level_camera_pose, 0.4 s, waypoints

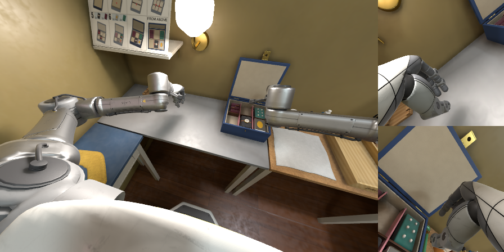R 410 432 499, 37 90 21, 31 -34 89, 24, tips 14 22 134, 16 77 135, 7 47 79, -10 44 71. L -52 471 541, 4 99 9, -39 10 -92, 17, tips 16 -34 134, 26 -67 136, 7 -67 135, -11 -43 71. Base. Camera 604, 0 78 63, 100 0 0
R603608375537590521531466589024t500500500i500500500m500500500r500500500 L487618385504599509461510408017t500500500i500500500m500500500r500500500 B500500500

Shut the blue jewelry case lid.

R602605375536590524530464588026i500503501m500500501r500500501 Lt500501500
